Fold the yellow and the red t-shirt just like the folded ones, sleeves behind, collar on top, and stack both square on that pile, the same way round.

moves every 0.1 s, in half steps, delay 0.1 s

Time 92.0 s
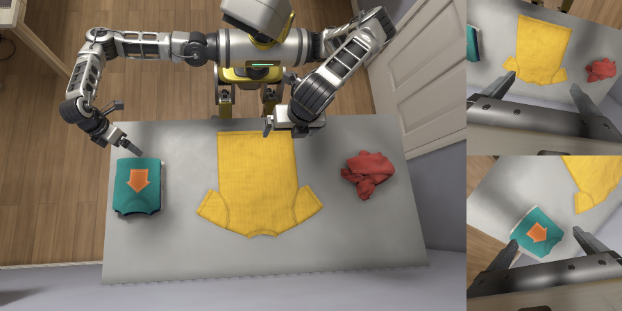C575 R419720310535592481578461452110e399693389 L539669309500600500600500504110e585633362

R550572445504502486500e506566442 Le500498500
R566562439505498491500e514558433
R582552433503494495500e521544422
R593548437506492498500e529534416
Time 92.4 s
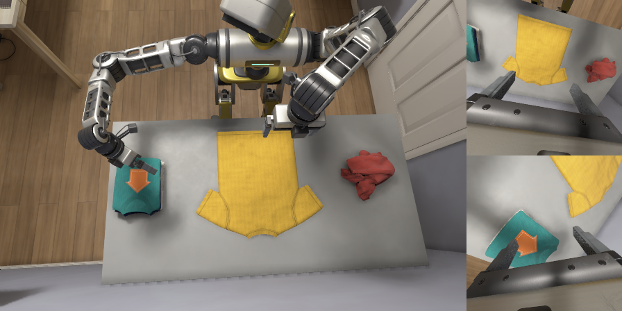C575 R433734298542590485576457451110e402705375 L539669309500600500600500504110e585633362

R597542442510494499500e534520414
R599540450513494500500e538512418
R599534459514494504500e542500420
R594530466515496508500e545490426
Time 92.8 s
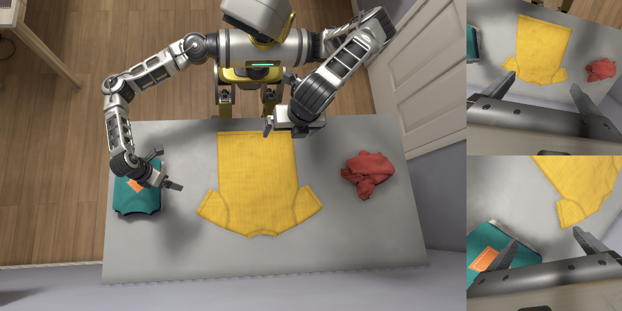C575 R454742287542591496578462451110e410708357 L539669309500600500600500504110e585633362

R586522469513496512500e549482428
R576516473510496515500e548474436
R566510476505496519500e549468440
R554506478502498521500e545464451
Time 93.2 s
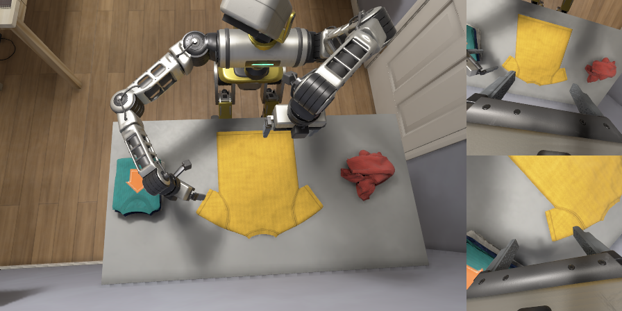C575 R471746281531595504583475451110e421703342 L539669309500600500600500504110e585633362

R544504478501500523500e545462457
R534500479500500521500e544462463 Le498498501
R529496481498500520500e543466467
R520494483497502521500e536466478
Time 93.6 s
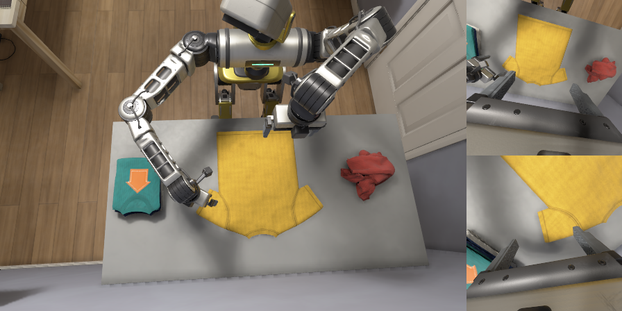C575 R479746276515599504587489451110e430695334 L539669309500600500600500504110e585632362

R516492484495502519500e531466481 Le502504499
R510492487496502517500e528474484
R505490488495502512500e522476486
R504494492496502508500e515484493
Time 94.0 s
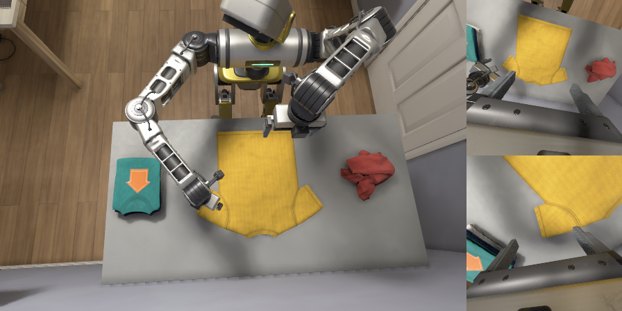C575 R481744273503600501587498450110e436689331 L539668309500600500600500504110e585632362

R502496493497502505500e510486497
Re504492499
hold
hold
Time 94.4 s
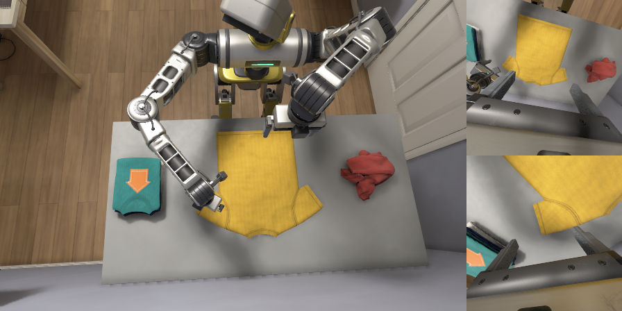C575 R481744272500600500586500449110e437687330 L539668309500600500600500504110e585633362

hold
hold
L494508508e507502496
R500502500501500502493 L486518517500500500493e513504497
L476528528e513500503
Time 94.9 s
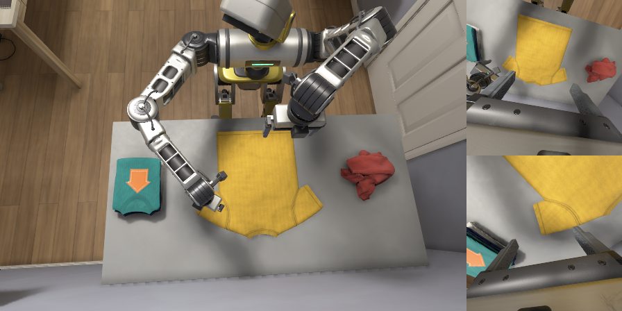C575 R481744273500600500586500449110e438687330 L538670311500600500600500504110e586633361

R501504502500500500492 L468538537500500500492e506494510
R501506502 L459548545e506496508
R500510500500500500494 L457554549500500500494e507500499
R499510498 L459558548
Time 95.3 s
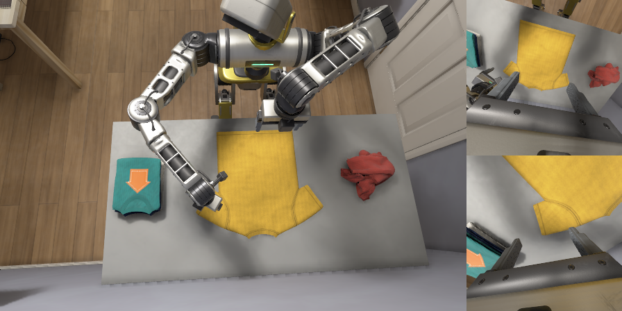C575 R481745273500600500586500449089e438688330 L531679319500600500600500504089e588632363

R500512500500498500493 L458560546501500502493
R500512500 L459560545
R500512500500500500493 L461562543500500500493
R500514500 L463562539e474498506
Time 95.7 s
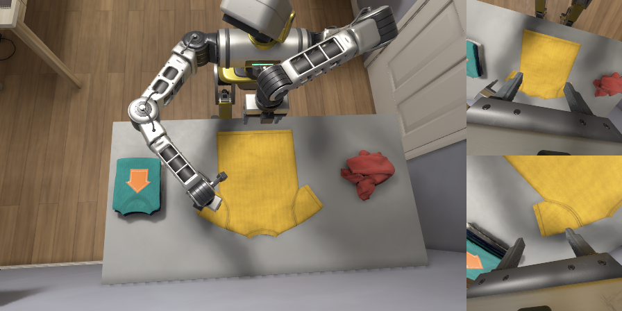C575 R481747273500600500586500450075e438689330 L522691328500600500600500504075e585632363

R500514500500500500493 L464564538500500500493e470498504
R500516500 L464564535e469500500
R500516500500500500493 L467564533501500502493e468504496
R500518500 L468566530
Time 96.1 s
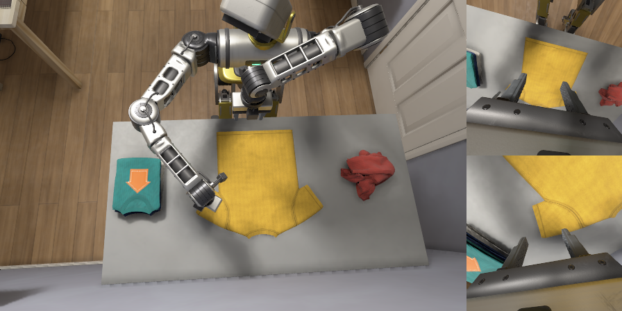C575 R481751273500600500586500450061e438690330 L515705336500600500600500504061e578632363

R500518500500500500494 L469566526500500500494
R500518500 L471566524
R500518500500500500493 L472568523500500500493e458512494
R500518500 L474568519e458516488
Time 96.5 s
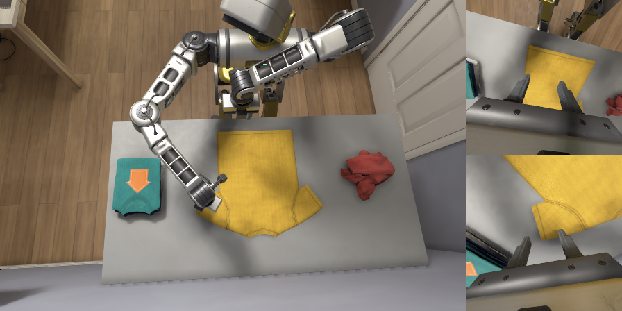C575 R481754273500600500586500450048e438692329 L508719342500600500600500504048e569635361

R500520500500500500493 L476570515500500500493e465526474
R500520500 L476570509
R500518500 L478564508e468534472
R500510500 L487540506e493534461
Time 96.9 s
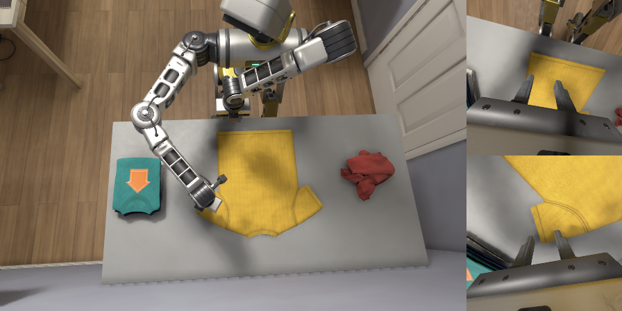C575 R481759273500600500586500450041e438694329 L503734345501600500600499504041e561641356

Le518536450
Le529538447
Le529544447
Le526550450
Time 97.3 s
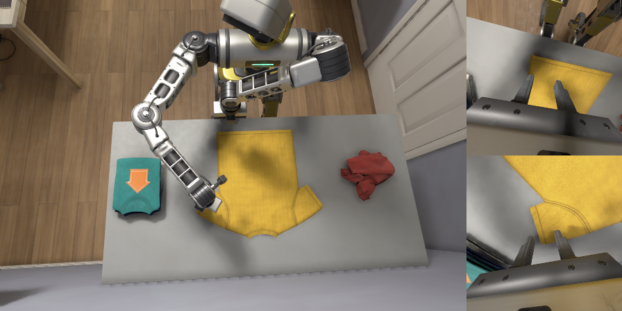C575 R481759273500600500586500450041e438694329 L502738346500600500600500504041e566650345

Le524556451
Le521560454
R500500500 Le518564456
Le513570460
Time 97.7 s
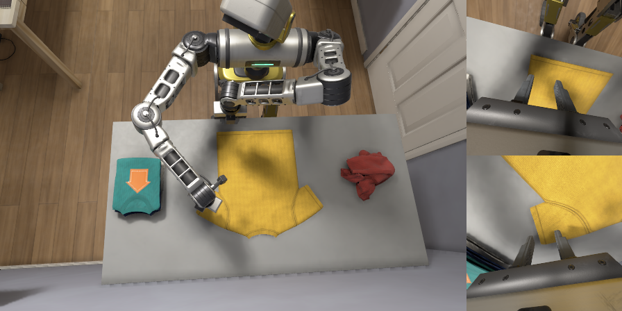C575 R481759273500600500586500450041e438694329 L502738346500600500600500504041e570662335

Le509576464
Le505578469
Le502578475
Le499582480
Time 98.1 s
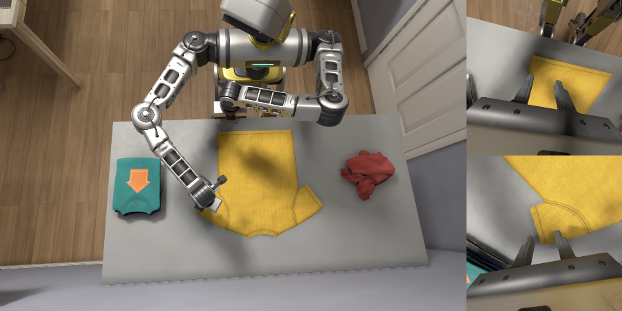C575 R481760273500600500586500450041e438694329 L502738345500600500600500504041e572679328

R500502500500500500495 L497506500500500500495e496582485
R500508500 L490532501e489562493
R500516500 L486558502e486542499
R500524500 L483572501e483536501
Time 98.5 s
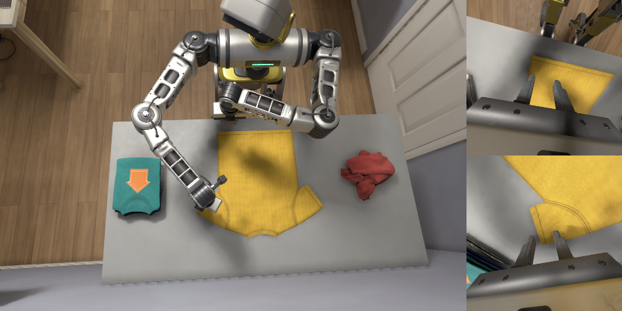C575 R481761273500600500586500450036e438695329 L501742345500600500600500505036e570692326

R500524500 L482574500e483538501
R500526500 L484576500
R500528500 L486576499
R500530500 L489572499
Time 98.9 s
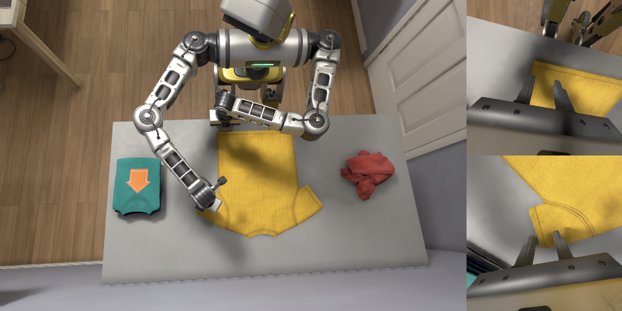C575 R482766273500600500586500450036e439698329 L497758345501600500600499504036e566701327

R500524500 L490562501
R500518500 L493546501
R500512500 L497532500
R500506500 L497516500
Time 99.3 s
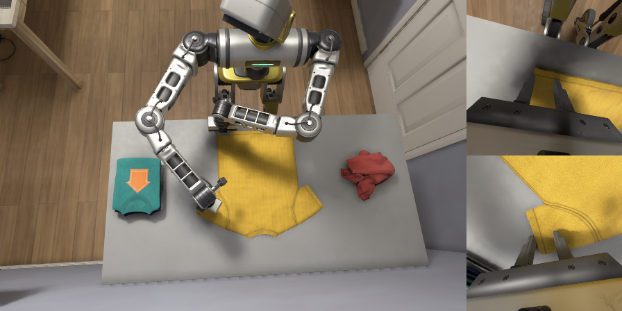C575 R481771273500600500586500450036e439700329 L495770345500600500600500504036e565706328

L500506500
L500500500
hold
R500500500 L500500500
R500508500 L500506500
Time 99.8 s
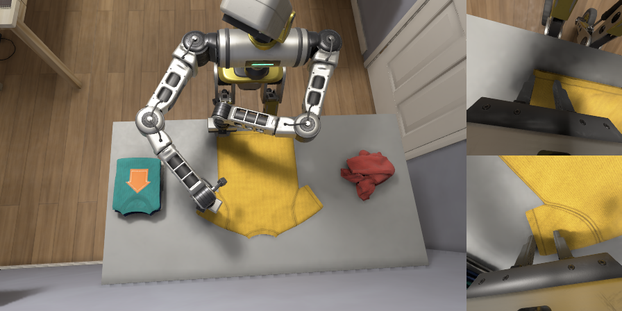C575 R481771273500600500586500450036e439700329 L495771345500600500600500504036e564706328

R500516500 L500514500
R500520500 L500520500
R499518498 L500520500
R497512500 L500512500498500501500
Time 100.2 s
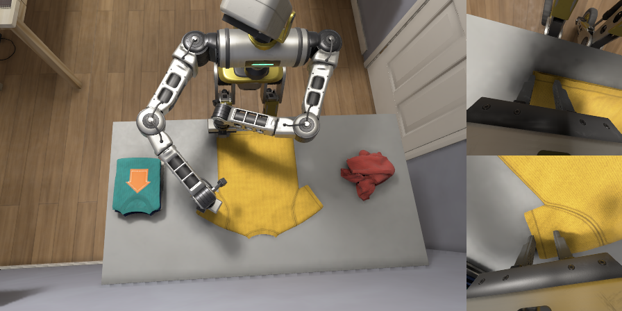C575 R481775273500600500586500450036e440702328 L495775345500600500600500504036e564708328

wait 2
R500502500
hold
L500502500
R500504500
R500506500 L500504500
hold
L500504500
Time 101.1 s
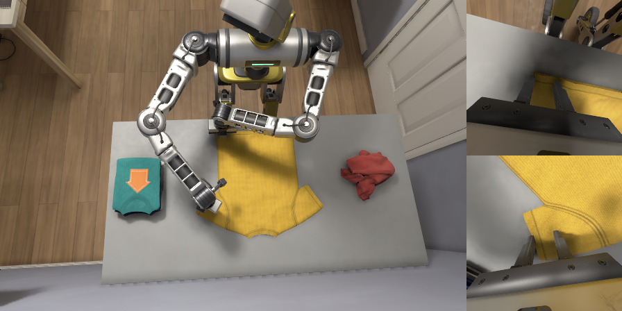C575 R481776273500600500586500450036e440702328 L495776345500600499600500504036e564708328

R500506500
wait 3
R500508500 L500506500
hold
R500506500500500500493 L500504500501500502493
R502506499 L503504500
R503506497500500500490 L506504500500500500494
R506506498 L507504499
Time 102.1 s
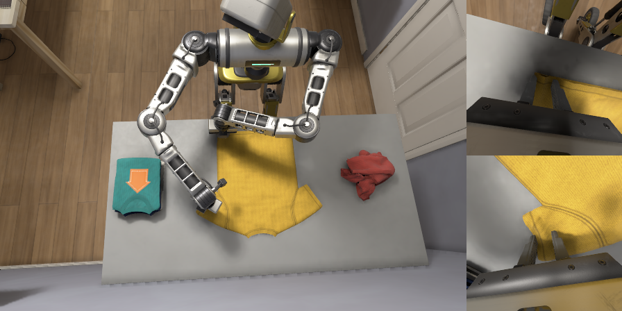C575 R482776272500600500586500449022e440702328 L496776346500600500600500504023e565708328

R506506498502500499495 L507504499500500500494
R507506496 L507506499
R507508496500500500494 L507506499500500500494
R507508496 L508506501
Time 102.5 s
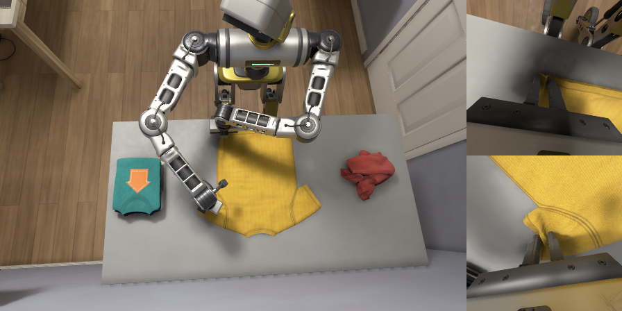C575 R483776272500600500586500449012e441702328 L497776346500600500600500504011e566708328

R506508498500500500496 L508506501500500500496
R507508496 L510506499
R507508496 L509506498
R507508496 L509506498
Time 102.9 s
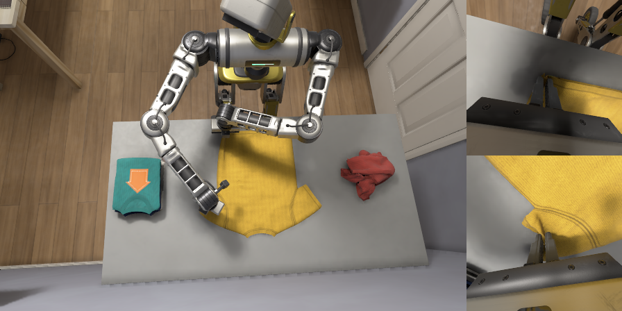C575 R484776271500600500586500449006e443702327 L498776346499600500600501504006e567708328

R507508499 L507506499
L507508499
R503506500
hold
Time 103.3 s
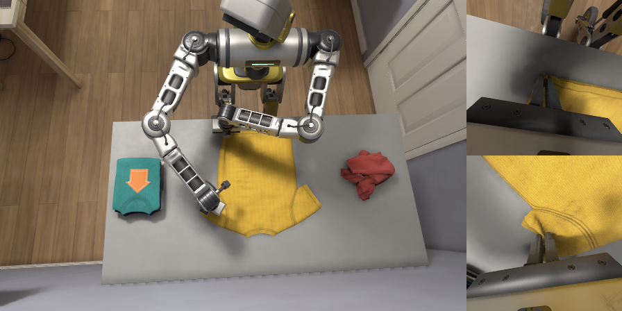C575 R485776271500600500586500449006e443702327 L499776346499600500600501504006e568708327

hold
L502506499
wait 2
R504502499500498500500 L504504499
R507494499500496500500 L506498500501500502500
R513482500497492500495 L507492499501500504495
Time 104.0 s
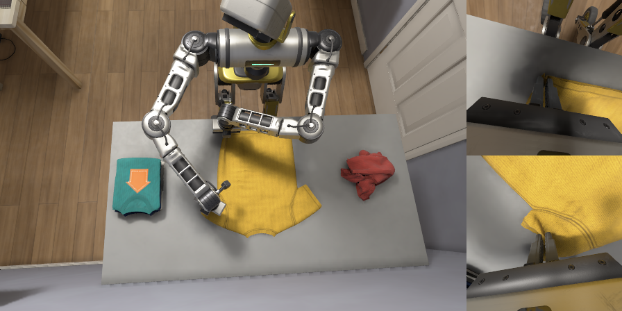C575 R485775271500600500587500450006e444702327 L500776346499600500600501504006e569708327

R516472500497490500500 L508486501500500506500
R518464500496490501500 L508482501500500506500
R520462499497488503500 L507480502500500506500
R523466499497486503500 L508482501501498507500
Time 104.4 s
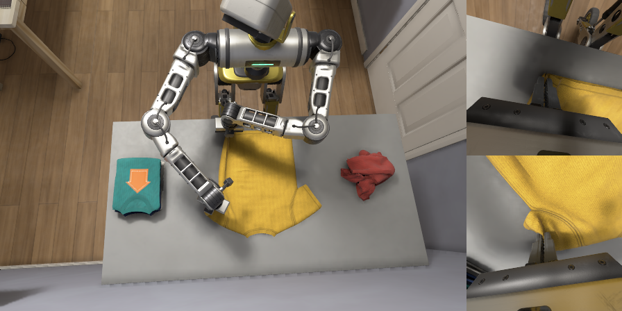C575 R489768271499600497590500457003e444699326 L501772346495600500600505504004e573706326

R523472499497486503500 L508486501501498507500
R523476499495488504500 L508488501501500507500
R520478499495488504500 L508488501499500508500
R520480502497486505500 L508488501
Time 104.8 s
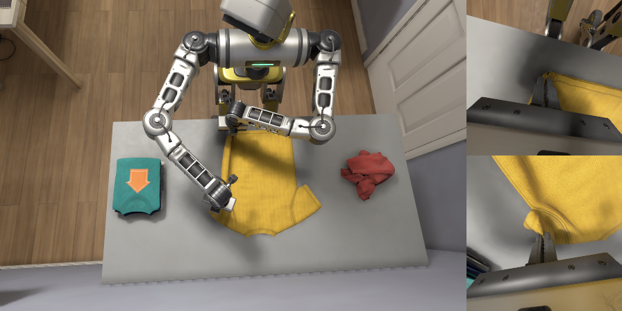C575 R494763270497600494594501466003e446696325 L503769346489599500599511505004e578706326

R521480500497486505500 L508490501500500506500
R521480500497486505500 L508492501501500507500
R520480499497486505500 L508492501499500508500
R521482500495486507500 L508490501500500506500
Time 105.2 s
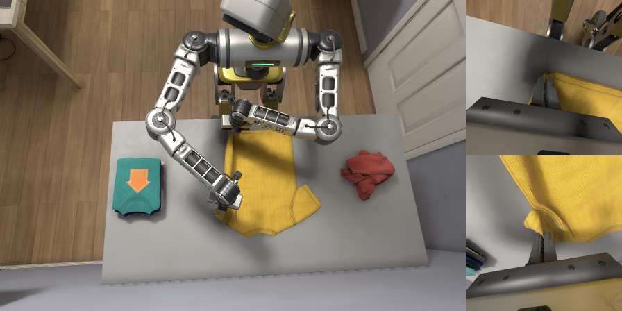C575 R498758270493599491597504476003e449693324 L505767346484599500599516505004e582705325

R521484500495488507500 L508490501500500506500
R520484502497488505500 L508492501501500507500
R521484500497486505500 L508494501501500507500
R521486500497486505500 L508494501501500507500
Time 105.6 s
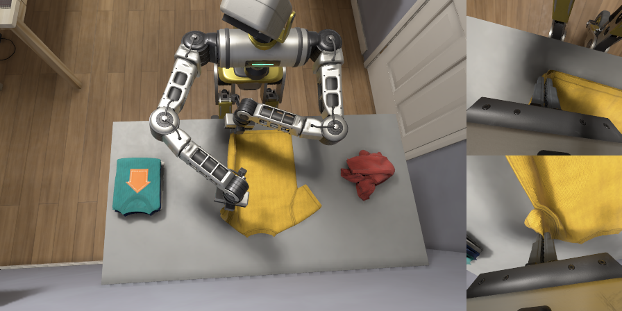C575 R502755271490599487599508485003e453691323 L507765346480598500598520505004e587705325

R521488500497488505500 L508494501498500507500
R520490502497488505500 L507494499498500507500
R520490502497486505500 L507494499501500507500
R523492502495486507500 L508496501501500507500
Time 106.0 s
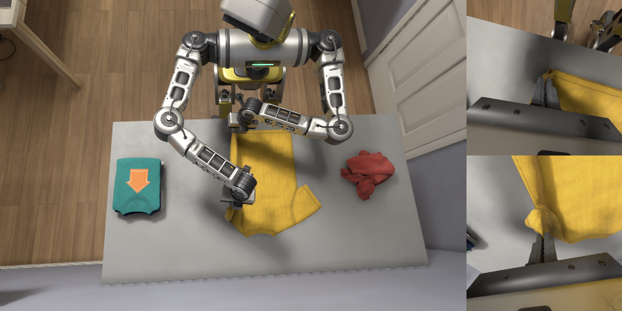C575 R507752271487598484599512494003e456689323 L508764346475597499597525505004e591705326

R523492502495486507500 L507498502500500506500
R520494502497488505500 L506498500500500506500
R517498501498490504500 L506498500500500506500
R511500501498492504500
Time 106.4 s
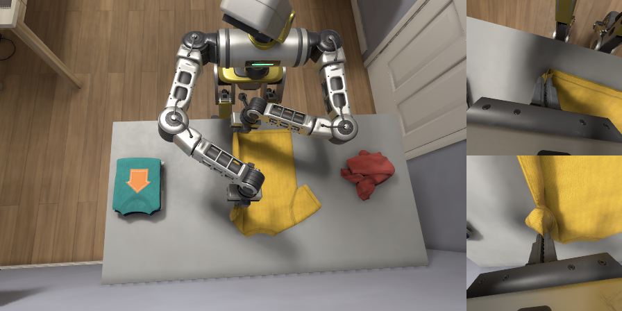C575 R511751271485597480599516502003e460688322 L510763346471596499596529505004e595706326

R508498501 L503500500500500503500
hold
R502500499500498500500
hold
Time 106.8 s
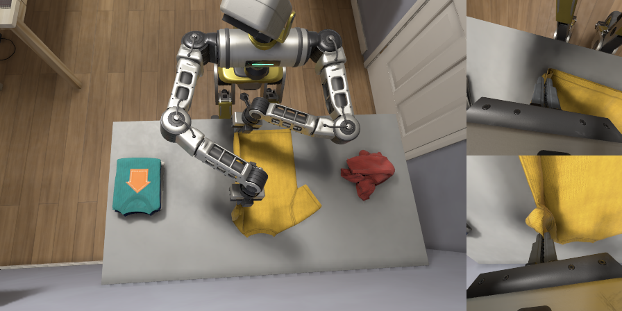C575 R512751271484596479598517505003e461688322 L510763346470595499595530505004e596706326

hold
R500500500
hold
R503500500500498503500 L500500500500500503500
R506500500 L503500500
R511500501500494506500 L506500500500500506500
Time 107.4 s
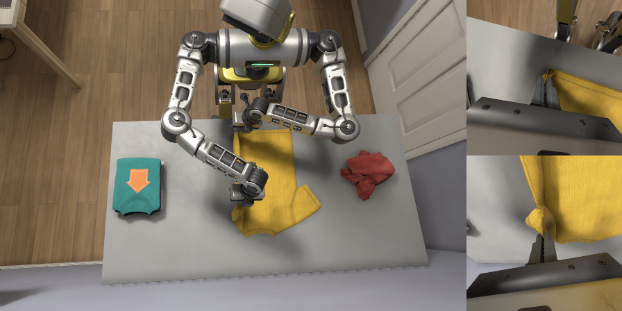C575 R513751271483596479598518506003e462688322 L510763346469595499595531505004e597706326

R516500500501492507500 L506500500499500508500
R520502502501490510500 L507500502501500510500
R521504500499488511500 L507500502500502513500
R521506500499488511500 L508502501500502513500
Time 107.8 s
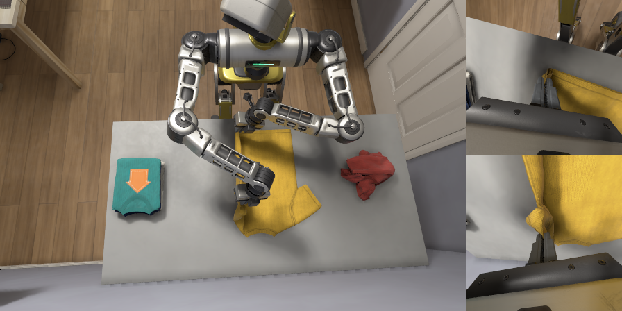C575 R517751272479595477596525513003e467688321 L512763347462593499592538504004e602708328

R521506500501488510500 L508502501499500511500
R521508500501488510500 L507502502499500511500
R521508500499488511500 L507504502499500511500
R523510502499488511500 L507504499500500513500
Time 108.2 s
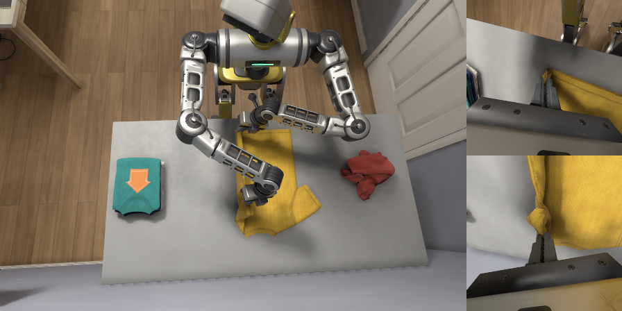C575 R521753272473593475592532521003e474689321 L513764347454589498589546504004e608711330

R523510502499486511500 L507504499500500513500
R521512500500486513500 L506504500499500511500
R521512500502488512500 L507504502499500511500
R521512500501488510500 L507504502499500511500
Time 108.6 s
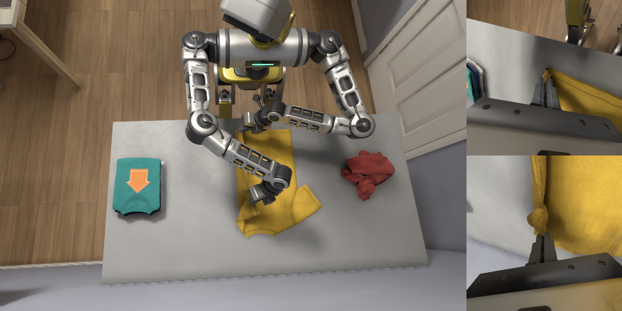C575 R526755272468591473587540529003e482690321 L515765347447585498585553504004e615714333

R521512500499488511500 L506504500499500514500
R521514500500488513500 L506506500500500513500
R521518500502490512500 L507508502499500511500
R520524502502490512500 L507510502499500511500
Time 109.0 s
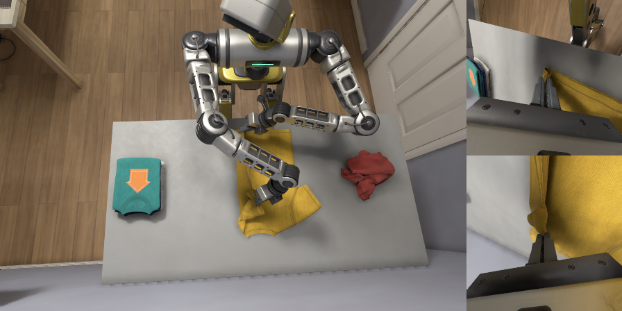C575 R530759272463588470581547536003e490693322 L516766347440580497580560503004e621717337

R520526502502488512500 L506512500499500511500
R521528500502488512500 L506514500499500511500
R521532500502490512500 L504514499499500511500
R518532500502490512500 L504514502501500510500
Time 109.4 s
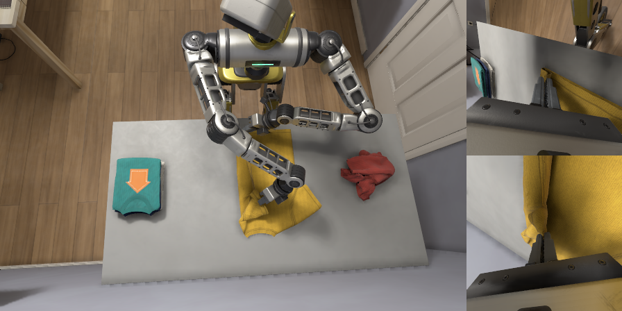C575 R535765272458585469573553543003e498698325 L517769347433574497574567503004e626721342

R516528500501490510500 L504512502501500510500
R513520500501494507500 L503510500501500507500
R508514501500496506500 L502506499500500506500
R504508502 L501504502
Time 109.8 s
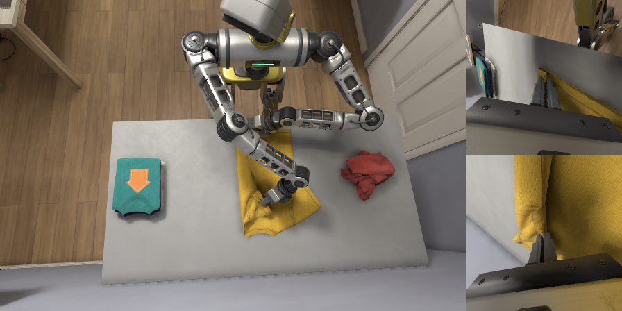C575 R537769272454582467568557547003e504703327 L518771347429571497571571503004e628723345

hold
R502500499
hold
hold
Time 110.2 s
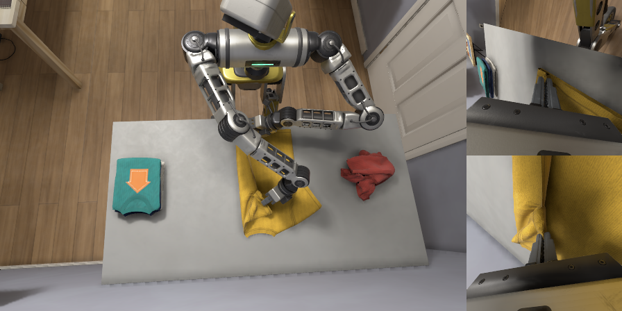C575 R538770272454582467567557547003e505703328 L518771348429570497570571503004e629723345

R500498500500500500521 L499496498500500500518
hold
L500496500
hold
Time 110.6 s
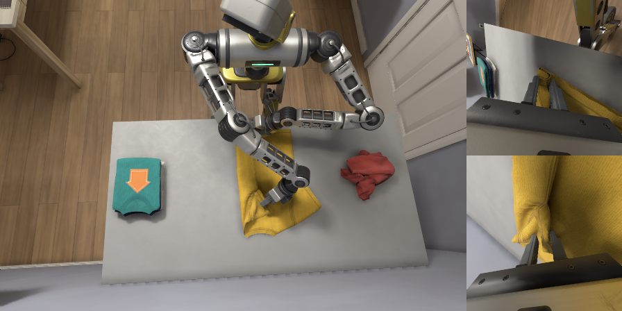C575 R538770272454582467567557547024e505703328 L518770347429570497570571503022e629723345

R500498500 L500500500
hold
R506498500 L508498501
R513494503 L517496501
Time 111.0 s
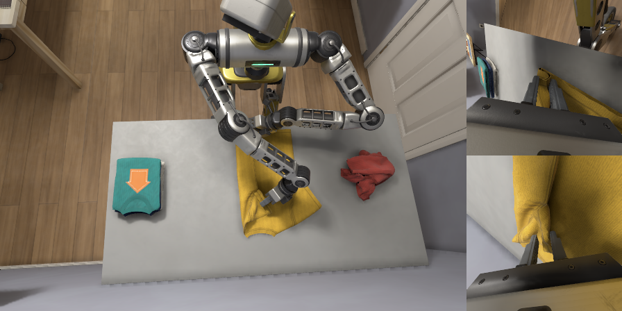C575 R538769272454582467567557547024e505703328 L519770347429570497570571503022e629722346

R524490503 L530494501
R529486504500500500503e527516517 L537490500500500500503
R526484507500502497500e512520511 L541486502500500497500
R519482507500504494500e505512503 L543484501500500494506
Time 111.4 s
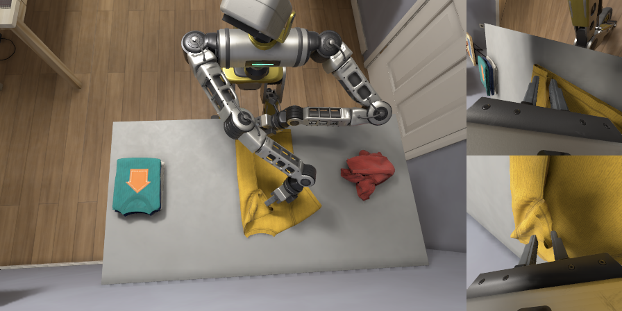C575 R543766273454583467568556547027e510705330 L526768348429571497571571503025e636718350

R516480507499508490500e494496500 L543484501499502490500
R518478509498510486503e486488493 L541484499500502487500
R516474510499510483500 L540482498501500486500
R512474511500510484500 L540482495503500487504
